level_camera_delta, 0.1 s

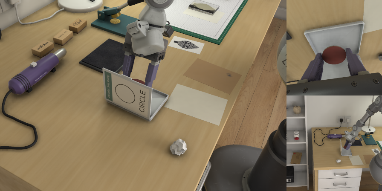R 8 496 581, -18 93 -32, 88 0 -48, 54. Camera 554, 3 68 73, 100 -5 0

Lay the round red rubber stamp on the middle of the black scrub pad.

R492499516500515499490
